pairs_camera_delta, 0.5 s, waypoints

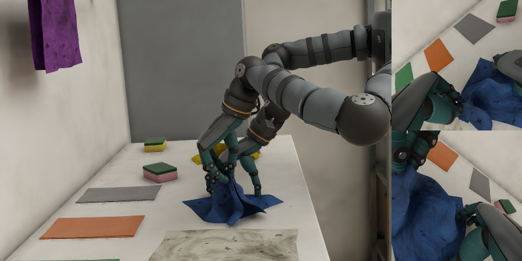R 92 147 1218, 6 99 16, -98 2 20, 88, tips 15 -6 124, 21 95 125, 4 99 125, -13 95 122, -28 96 107. L 64 89 1078, 28 93 25, 94 -22 -25, 0, tips 15 -41 124, 21 -53 126, 4 -51 125, -13 -47 121, -28 -49 109. Camera 401, -8 -98 -19

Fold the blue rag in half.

R: position x=+0 y=+0 z=+0 rotation rx=+0.2 ry=+0.0 rz=-0.3 grip=+8 thumb thumb_x=+0 thumb_y=-5 thumb_z=-1 index index_x=+0 index_y=+8 index_z=+0 middle middle_x=+0 middle_y=+5 middle_z=+0 ring ring_x=+0 ring_y=+8 ring_z=-1 little little_x=+0 little_y=+6 little_z=-3 | L: position x=+0 y=+3 z=+1 rotation rx=+0.0 ry=-0.2 rz=+0.1 grip=+1 thumb thumb_x=+2 thumb_y=-18 thumb_z=-7 index index_x=+0 index_y=+13 index_z=-5 middle middle_x=+0 middle_y=+5 middle_z=-3 little little_x=+0 little_y=-1 little_z=+0
